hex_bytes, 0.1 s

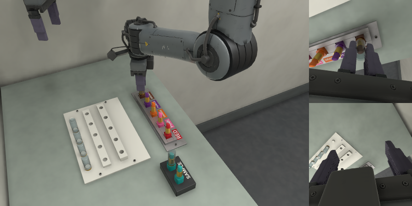R -340 404 781, 0 100 0, 11 0 99, 94. L -55 599 731, 1 100 0, 8 0 100, 19. Base. Camera 668, -1 69 73, 100 1 0

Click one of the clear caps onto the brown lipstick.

8008008008008008000008007FF832800800800FF1800800800
